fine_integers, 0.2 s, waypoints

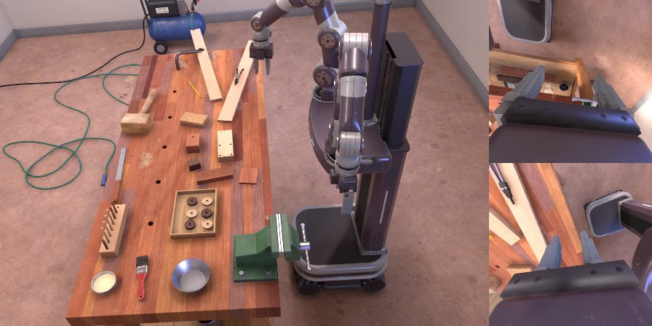R 321 -323 738, 1 1 -100, -98 19 -1, 38. L 102 416 723, 0 -1 -100, 0 100 -1, 94. Camera 339 1318 1752, 5 -72 -69, -100 1 -8
32134,-32317,73793,-19903,24115,-24,3819,10186,41588,72298,0,-31401,136,9400

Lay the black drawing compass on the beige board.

done
